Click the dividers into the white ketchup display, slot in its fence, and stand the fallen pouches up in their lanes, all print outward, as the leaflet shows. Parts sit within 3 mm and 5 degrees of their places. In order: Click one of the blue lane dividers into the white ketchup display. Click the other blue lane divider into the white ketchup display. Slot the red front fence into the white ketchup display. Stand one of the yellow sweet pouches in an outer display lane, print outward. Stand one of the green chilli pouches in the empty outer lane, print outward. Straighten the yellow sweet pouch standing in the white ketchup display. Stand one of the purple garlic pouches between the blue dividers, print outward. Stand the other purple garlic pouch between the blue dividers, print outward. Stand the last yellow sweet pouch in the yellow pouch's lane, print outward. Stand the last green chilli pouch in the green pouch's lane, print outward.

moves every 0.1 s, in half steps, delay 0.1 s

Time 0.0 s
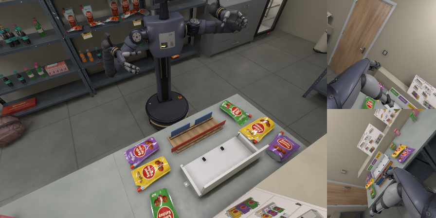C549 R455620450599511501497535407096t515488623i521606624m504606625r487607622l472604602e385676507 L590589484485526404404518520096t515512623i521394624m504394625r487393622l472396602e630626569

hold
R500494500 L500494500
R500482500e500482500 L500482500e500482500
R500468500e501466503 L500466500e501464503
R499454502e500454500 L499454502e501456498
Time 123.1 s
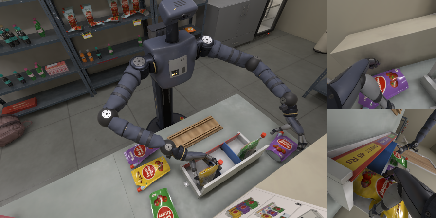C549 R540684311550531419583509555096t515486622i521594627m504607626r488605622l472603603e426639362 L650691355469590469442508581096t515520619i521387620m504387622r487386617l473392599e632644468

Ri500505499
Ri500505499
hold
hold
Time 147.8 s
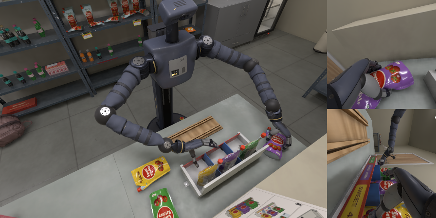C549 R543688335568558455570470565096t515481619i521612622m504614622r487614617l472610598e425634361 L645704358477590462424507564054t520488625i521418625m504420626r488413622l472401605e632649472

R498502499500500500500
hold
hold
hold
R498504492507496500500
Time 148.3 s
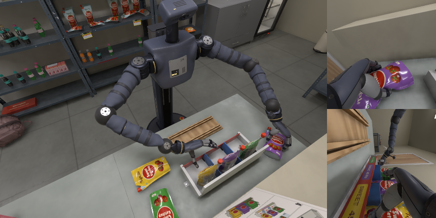C549 R543689335568558455570469565096t515481619i521612622m504614622r487614617l472610598e425634361 L645704358477590462424507564054t520488625i521418625m504420626r488413622l472401605e632649472

R495510482513492502500
R494514480515490503500
R494512480513488502500
R490516475518486502500
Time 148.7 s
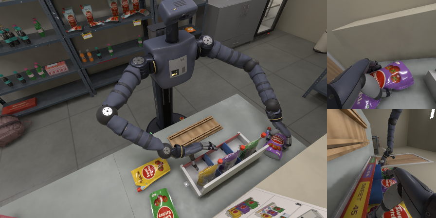C549 R542691332569562463567465566096t515481619i521612622m504614622r487614617l472610598e428633360 L645704358477590462424507564054t520488625i521418625m504420626r488413622l472401605e632649472

R489518469519486503500
R496514476512490503500
R508510488
R509504497
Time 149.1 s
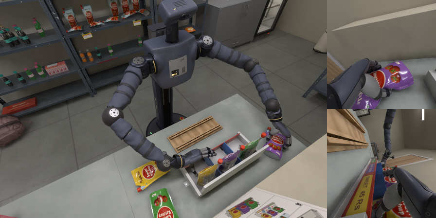C549 R540694327571567477561458567096t515481619i521612622m504614622r487614617l472610598e436633357 L645704358477590462424507564054t520488625i521418625m504420626r488413622l472401605e632649472

R507500497
R505498496
R504500498
R501500498
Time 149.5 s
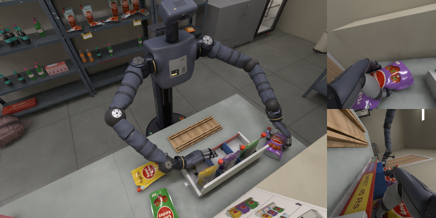C549 R542695327571567477561458567096t515480619i521612622m504614622r487614617l472610598e438633357 L645704358477590462424507564054t520488625i521418625m504420626r488413622l472401605e632649472

hold
hold
hold
Rt500501501
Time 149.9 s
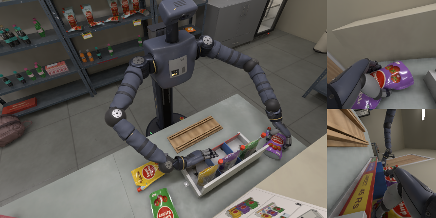C549 R542695326571567477561458567096t515480619i521612622m504614622r487614617l472610598e438633357 L645704358477590462424507564054t520488625i521418625m504420626r488413622l472401605e632649472

hold
hold
hold
hold
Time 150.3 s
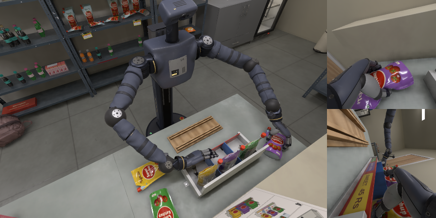C549 R542695326571567477561458567096t515480619i521612622m504614622r487614617l472610598e438633357 L645704358477590462424507564054t520488625i521418625m504420626r488413622l472401605e632649472

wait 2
R501500498
R504500498499500497500t499500500
R504500498
hold
R503500499
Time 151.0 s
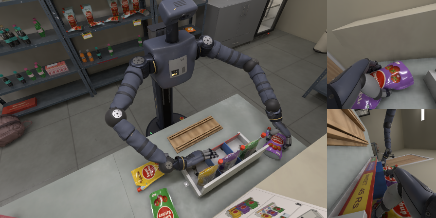C549 R543695326571566477561458567096t515480619i521612622m504614622r487614617l472610598e438634357 L645704358477590462424507564054t520488625i521418625m504420626r488413622l472401605e632649472

R502500501t499501499
R495498504
R487492508
R486482515
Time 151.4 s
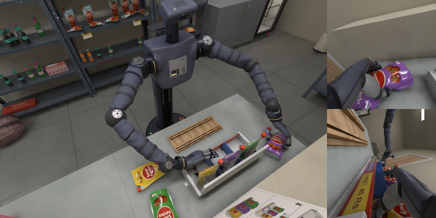C549 R542695326571566477561458567096t515480618i521612622m504614622r487614617l472610598e438634357 L645704358477590462424507564054t520488625i521418625m504420626r488413622l472401605e632649472

R487470523
R489460528t500500501
R493454533
R511448538e483462503
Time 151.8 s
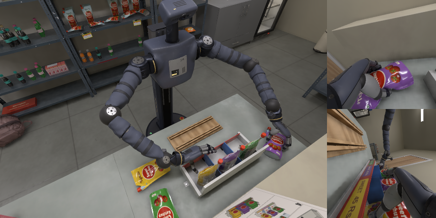C549 R540689331571566477561458567096t514481618i521612622m504614622r487614617l472610598e432630358 L645704358477590462424507565054t520488625i521418625m504420626r488413622l472401605e632649472

R533448541
R555460543
R570480543
R573500538
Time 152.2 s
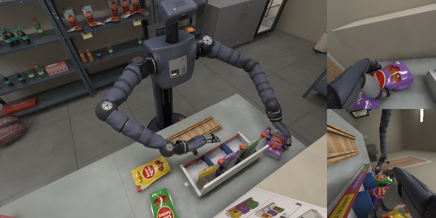C549 R546679339571566477561458567096t515481619i521612622m504614622r487614617l472610598e431623358 L645704358477590462424507564054t520488625i521418625m504420626r488413622l472401605e632649472

R567518532
R557532518
R548544507
R535548494
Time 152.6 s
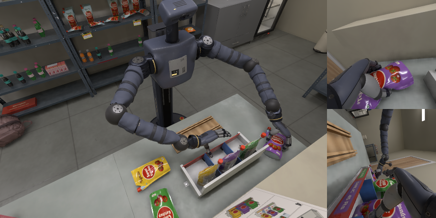C549 R561682346571566477561458568096t515481619i521612622m504614622r487614617l472610598e442627355 L645704358477590462424507564054t520488625i521418625m504420626r488413622l472401605e632649472

R523548486
R516538487
R512528489
R511520490
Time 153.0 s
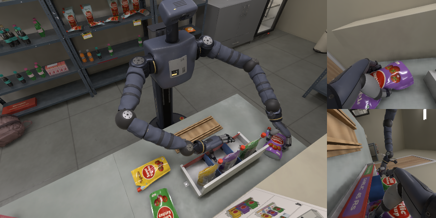C549 R567692344571566477561458567096t515481619i521612622m504614622r487614617l472610598e450635355 L645704358477590462424507564054t520488625i521418625m504420626r488413622l472401605e632649472

R513514492
R512506493
R506502494
R505500496
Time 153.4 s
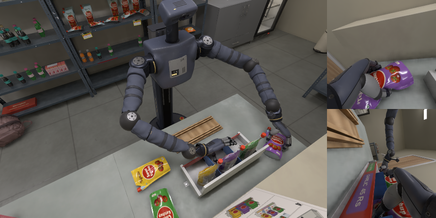C549 R570695342572566477561458568096t515481619i521612622m504614622r487614617l472610598e454638355 L645704358477590462424507564054t520488625i521418625m504420626r488413622l472401605e632649472

R505500496t501499500
hold
hold
hold
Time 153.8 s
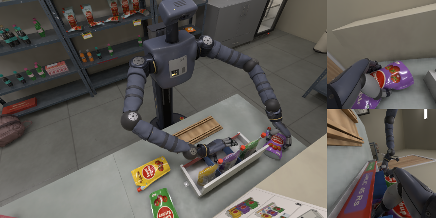C549 R570695342571566477561458567096t515480619i521612622m504614622r487614617l472610598e455638355 L645704358477590462424507564054t520488625i522418625m504420626r488413622l472401605e632649472

hold
Rt500501500
hold
Rt499501499
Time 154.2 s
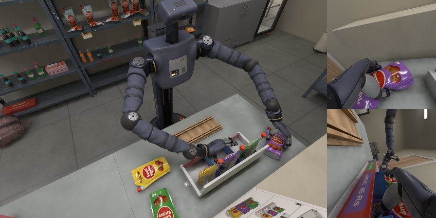C549 R570695342571566477561458567096t516480619i521612622m504614622r487614617l472610598e455638355 L645704358477590462424507565054t520488625i522418625m504420626r488413622l472401605e632649472

hold
hold
R502500501t499500500
hold
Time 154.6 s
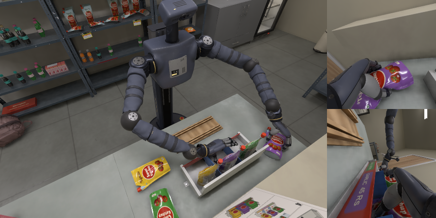C549 R570695341571566477561458567096t516481618i521612622m504614622r487614617l472610598e455638355 L645704358477590462424507565054t520488625i522418625m504420626r488413622l472401605e632649472

hold
hold
Rt499501501
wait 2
R501500498
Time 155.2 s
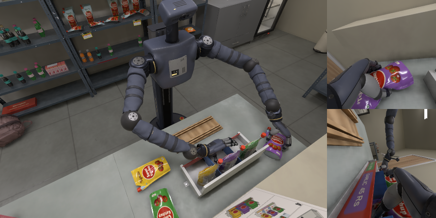C549 R571695342571566477561458567096t515480619i521612622m504614622r487614617l472610598e455638355 L645704358477590462424507565054t520488625i522418625m504420626r488413622l472401605e632649472

R505500496
hold
R504500498
hold
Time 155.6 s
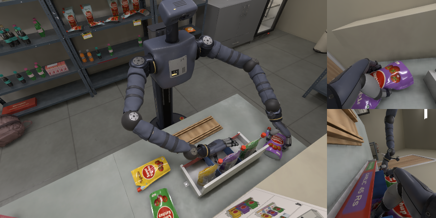C549 R571695341571566477561458567096t515481619i521612622m504614622r487614617l472610598e456638355 L645704358477590462424507565054t520488625i522418625m504420626r488413622l472401605e632649472

Rt499500500
hold
hold
hold
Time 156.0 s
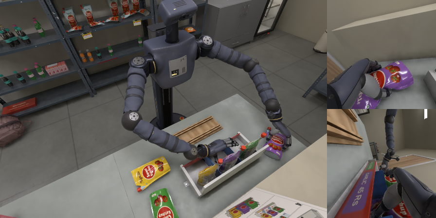C549 R571695341571566477561458567096t515480619i521612621m504614622r487614617l472610598e456638355 L645704358477590462424507565054t520488625i522418625m504420626r488413622l472401605e632649472

hold
hold
hold
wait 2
Rt498501500
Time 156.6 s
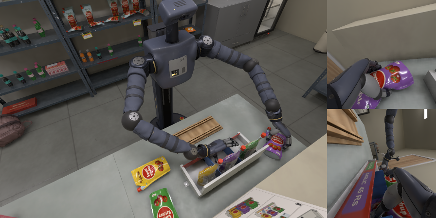C549 R571695341571566477561458567096t515480619i521612621m504614622r487614617l472610598e456638355 L645704358477590462424507565054t520488625i522418625m504420626r488413622l472401605e632649472

hold
R503500499
R504500498
hold
hold
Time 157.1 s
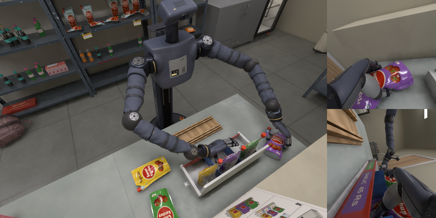C549 R572695341571566477561458567096t515480619i521612621m504614622r487614617l472610598e456638355 L645704358477590462424507565054t520488625i522418625m504420626r488413622l472401605e632649472

hold
R499500502
R490498508500498500500
R482492512
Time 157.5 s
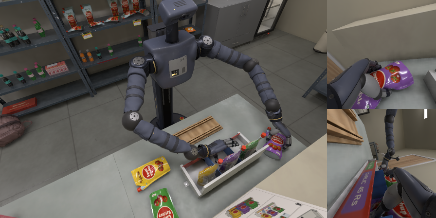C549 R572695341571566477561458567096t515480619i521612621m504614622r487614617l472610598e456638355 L645704358477590462424507565054t520488625i522418625m504420626r488413622l472401605e632649472

R480480516t500501501
R481466518
R477456523t501500500
R471452522
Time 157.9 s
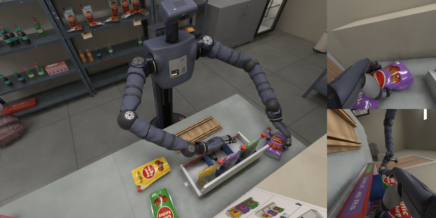C549 R568691344571566477560458568096t514481619i521612621m504614622r487614617l472610598e451635355 L645704358477590462424507565054t520488625i522418625m504420626r488413622l472401605e632649472

R456448505
R443452489
R432466477
R427482469e450472510
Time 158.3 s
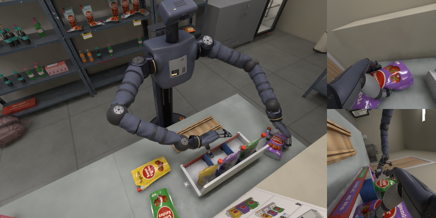C549 R559680345571566477561458568096t515481619i521612621m504614622r487614617l472610598e440627356 L645704358477590462424507565054t520488625i522418625m504420626r488413622l472401605e632649472

R427500462
R435518457
R446542458
R464552460499500502500
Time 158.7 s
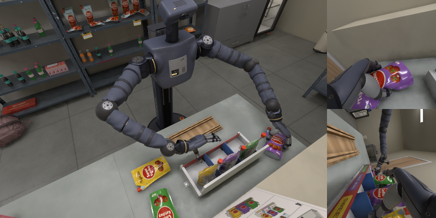C549 R542681336572566477560458568096t515481619i521612621m504614622r487614617l472610598e430625359 L645704358477590462424507565054t520488625i522418625m504420626r488413622l472401605e632649472

R488554463
R505546470
R510536478
R508524484
